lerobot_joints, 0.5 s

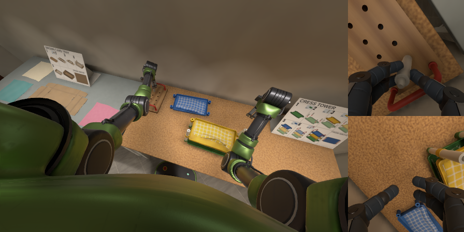R joints 16 14 118 -9 -93 -170, 536 -371 251, 0 0 -100, -86 50 0, 21, tips 0 -20 145, 12 18 146, -12 18 147. L joints 8 43 45 -21 -58 -141, 739 347 94, -6 -5 -100, 76 65 -8, 8, tips 0 12 143, 12 -12 146, -12 -13 146. Torso joints 734. Base. Camera 98 14 870, 45 10 -89, 22 -97 0
{"right_j1.pos": 16.4, "right_j2.pos": 14.4, "right_j3.pos": 118.2, "right_j4.pos": -8.6, "right_j5.pos": -93.4, "right_j6.pos": -169.8, "right_grip.pos": 16, "right_thumb_x.pos": 0.0, "right_thumb_y.pos": -19.6, "right_thumb_z.pos": 145.0, "right_index_x.pos": 11.5, "right_index_y.pos": 17.9, "right_index_z.pos": 146.4, "right_middle_x.pos": -11.5, "right_middle_y.pos": 18.2, "right_middle_z.pos": 146.6, "left_j1.pos": 8.4, "left_j2.pos": 42.8, "left_j3.pos": 44.7, "left_j4.pos": -21.3, "left_j5.pos": -58.2, "left_j6.pos": -141.4, "left_grip.pos": 6, "left_thumb_x.pos": 0.0, "left_thumb_y.pos": 12.2, "left_thumb_z.pos": 143.4, "left_index_x.pos": 11.5, "left_index_y.pos": -12.2, "left_index_z.pos": 145.7, "left_middle_x.pos": -11.5, "left_middle_y.pos": -13.1, "left_middle_z.pos": 145.7, "t1.pos": 734.2, "forward.pos": 0.0, "left.pos": 0.0, "turn_left.pos": 0.0}

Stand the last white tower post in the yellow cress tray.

{"right_j1.pos": 16.4, "right_j2.pos": 14.4, "right_j3.pos": 118.2, "right_j4.pos": -8.6, "right_j5.pos": -93.4, "right_j6.pos": -169.8, "right_grip.pos": 17, "right_thumb_x.pos": 0.0, "right_thumb_y.pos": -19.6, "right_thumb_z.pos": 145.0, "right_index_x.pos": 11.5, "right_index_y.pos": 17.5, "right_index_z.pos": 146.5, "right_middle_x.pos": -11.5, "right_middle_y.pos": 19.0, "right_middle_z.pos": 146.5, "left_j1.pos": 8.4, "left_j2.pos": 42.1, "left_j3.pos": 48.8, "left_j4.pos": -20.6, "left_j5.pos": -61.4, "left_j6.pos": -142.7, "left_grip.pos": 0, "left_thumb_x.pos": 0.0, "left_thumb_y.pos": -14.5, "left_thumb_z.pos": 127.6, "left_index_x.pos": 11.5, "left_index_y.pos": 10.8, "left_index_z.pos": 134.6, "left_middle_x.pos": -11.5, "left_middle_y.pos": 10.1, "left_middle_z.pos": 134.5, "t1.pos": 734.2, "forward.pos": 0.0, "left.pos": 0.0, "turn_left.pos": 0.0}
